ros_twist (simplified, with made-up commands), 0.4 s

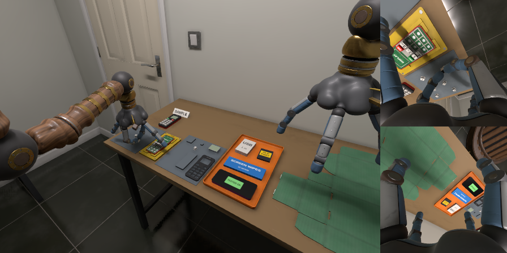R 623 -267 1045, 0 0 -100, 0 100 0, 195, tips 0 -110 179, 109 0 179, 0 109 179, -109 0 179. L 498 403 844, 4 4 -100, -96 -27 -5, 7, tips 0 13 163, 142 0 161, 0 -13 163, -142 0 161. Base. Camera 105 -255 1358, 64 55 -53, 63 -78 -5

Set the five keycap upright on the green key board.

right_twist: {linear: {x: 0.000, y: -0.001, z: 0.000}, angular: {x: 0.00, y: 0.00, z: 0.00}}
right_gripper: {position: 0.195}
right_thumb: {thumb_x: 0.000, thumb_y: 0.000, thumb_z: 0.000}
right_index: {index_x: 0.000, index_y: 0.000, index_z: 0.000}
right_middle: {middle_x: 0.000, middle_y: 0.000, middle_z: 0.000}
right_ring: {ring_x: 0.000, ring_y: 0.000, ring_z: 0.000}
left_twist: {linear: {x: 0.042, y: -0.086, z: 0.000}, angular: {x: 0.03, y: -0.27, z: 1.46}}
left_gripper: {position: 0.005}
left_thumb: {thumb_x: 0.000, thumb_y: 0.000, thumb_z: 0.000}
left_index: {index_x: 0.005, index_y: 0.000, index_z: -0.005}
left_middle: {middle_x: 0.000, middle_y: 0.000, middle_z: 0.000}
left_ring: {ring_x: 0.000, ring_y: 0.000, ring_z: 0.000}
cmd_vel: {linear: {x: 0.000, y: 0.000}, angular: {z: 0.000}}
